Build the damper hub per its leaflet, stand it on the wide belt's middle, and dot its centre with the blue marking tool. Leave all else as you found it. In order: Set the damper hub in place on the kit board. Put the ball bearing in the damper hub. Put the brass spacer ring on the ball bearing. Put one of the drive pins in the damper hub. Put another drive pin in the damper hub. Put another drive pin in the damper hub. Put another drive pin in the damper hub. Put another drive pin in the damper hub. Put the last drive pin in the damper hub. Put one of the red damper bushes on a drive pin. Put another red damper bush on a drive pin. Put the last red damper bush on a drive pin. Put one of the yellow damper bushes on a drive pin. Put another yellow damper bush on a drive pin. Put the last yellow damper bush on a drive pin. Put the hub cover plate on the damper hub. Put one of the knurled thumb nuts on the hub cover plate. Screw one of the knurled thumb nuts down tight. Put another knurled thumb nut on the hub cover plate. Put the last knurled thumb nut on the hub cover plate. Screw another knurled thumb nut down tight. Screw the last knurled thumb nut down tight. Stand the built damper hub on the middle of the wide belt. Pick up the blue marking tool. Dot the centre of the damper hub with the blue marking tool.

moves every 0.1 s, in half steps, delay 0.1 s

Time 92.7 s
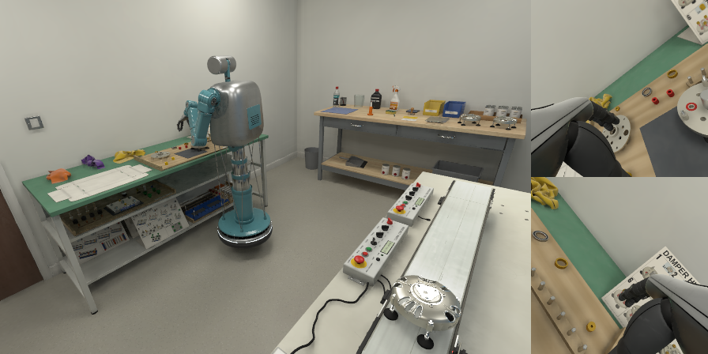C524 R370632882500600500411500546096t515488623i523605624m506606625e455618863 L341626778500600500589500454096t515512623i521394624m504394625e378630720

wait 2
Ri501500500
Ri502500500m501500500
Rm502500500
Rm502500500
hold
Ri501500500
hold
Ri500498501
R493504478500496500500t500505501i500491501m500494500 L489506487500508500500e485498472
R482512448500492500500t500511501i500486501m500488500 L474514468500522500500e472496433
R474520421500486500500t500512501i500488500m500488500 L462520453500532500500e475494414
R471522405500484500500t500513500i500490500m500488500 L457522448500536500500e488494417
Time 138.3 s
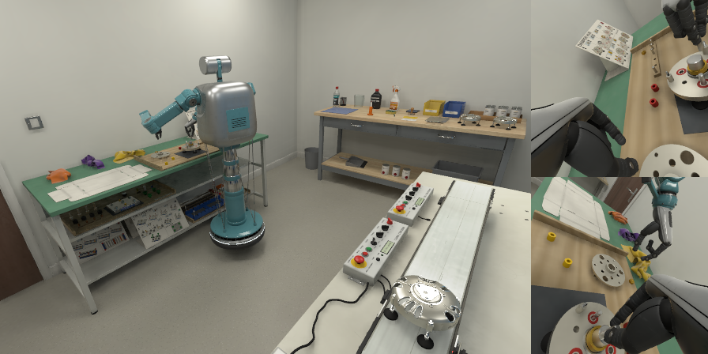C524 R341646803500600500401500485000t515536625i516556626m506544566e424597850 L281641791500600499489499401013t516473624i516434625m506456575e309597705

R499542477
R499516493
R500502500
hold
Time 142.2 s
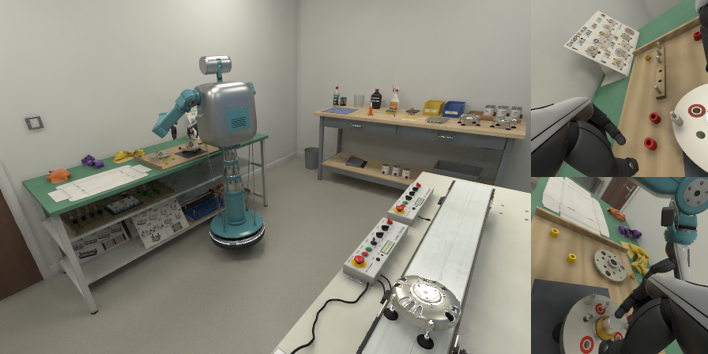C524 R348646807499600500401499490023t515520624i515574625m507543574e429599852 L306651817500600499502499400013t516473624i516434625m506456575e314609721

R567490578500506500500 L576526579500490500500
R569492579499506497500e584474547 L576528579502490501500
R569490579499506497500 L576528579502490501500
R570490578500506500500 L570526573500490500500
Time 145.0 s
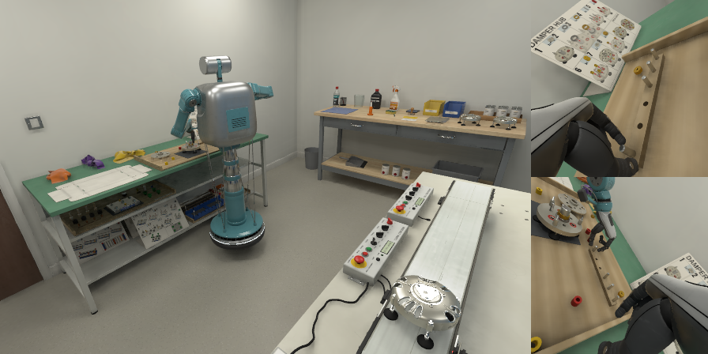C524 R410640878500600500401500511024t515519624i515574625m507543574e502573864 L333669846500600500515500401013t516473624i516434625m506456575e335620750

Lt500497500i500501500
Lt500495500i500504500
hold
Lt499495500i500504500
Lt499496500i500504500
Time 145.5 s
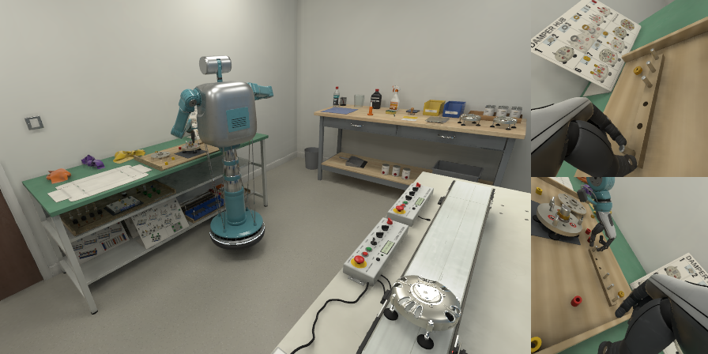C524 R410640878500600500401500511024t515519624i515574625m507543574e502573864 L333669846500600500515500401006t516468624i516437625m506456575e335620750

Lt499495500i500504500
Lt500495500i500504500
Lt500495500i500504500
Lt500498499i500502499
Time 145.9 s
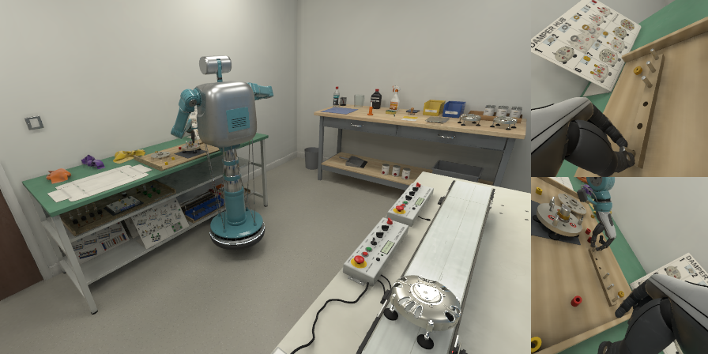C524 R410640878500600500401500511024t515519624i515574625m507543574e502573864 L333669846500600500515500401000t515463625i516441626m506456575e335620750

Lt501496498i501504498m500500497
L500500500
L500494500t501494499i501505499m500500497
L502486501m500500497
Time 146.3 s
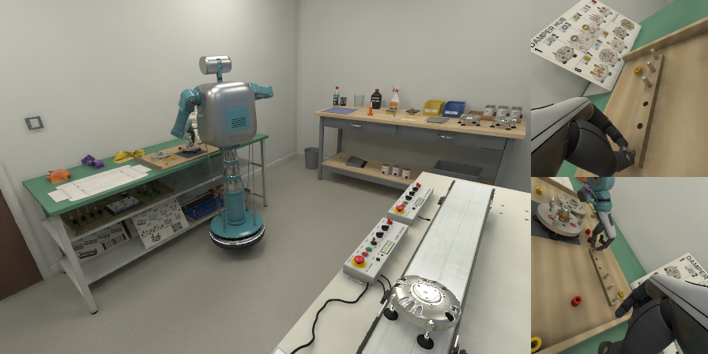C524 R410640878500600500401500511024t515519624i515574625m507543574e502573864 L333669846500600500515500401000t515463624i516442625m506456572e335620750

L500476500m500500497
L501468498t500495498i500506498m500500497
L505454487m500500497
L510444469i501506498
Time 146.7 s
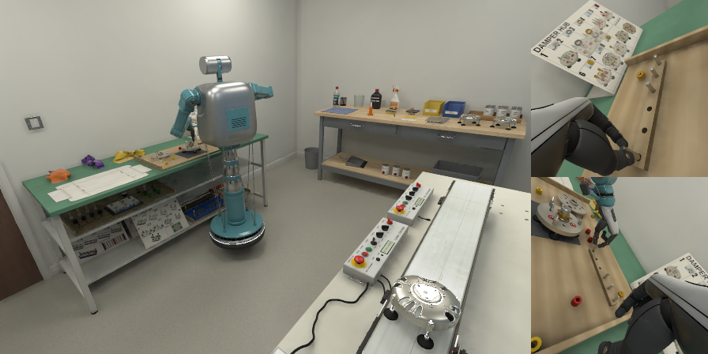C524 R410640878500600500401500511024t515519624i515574625m507543574e502573864 L334663846500600500515500401000t515463625i516442625m506456569e334620750

L519452442
L530468418
R500500500 L534482405
L534492405
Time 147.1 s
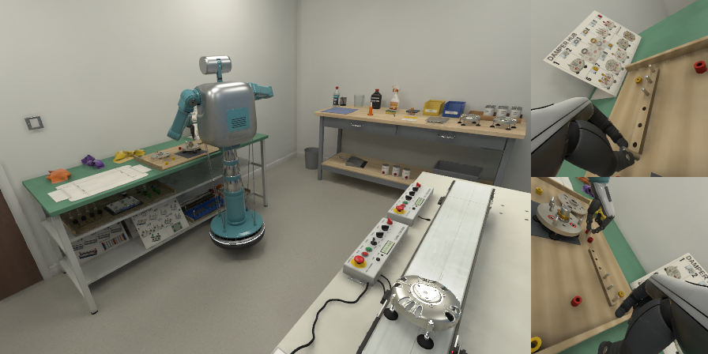C524 R410640878500600500401500511024t515519624i515574625m507543574e502573864 L338654832500600500515500401000t515463624i516442625m506456567e332622740

L531506417
L525516432
L514512460
hold
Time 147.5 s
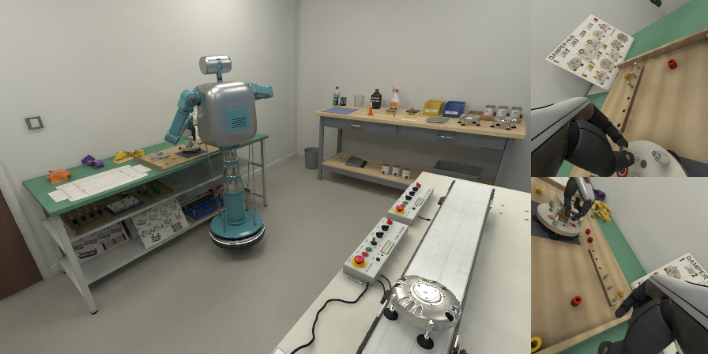C524 R410640878500600500401500511024t515519624i515574625m507543574e502573864 L344655816500600500515500401000t515463624i516442625m506456567e332624724

hold
hold
L498502499
L496504498
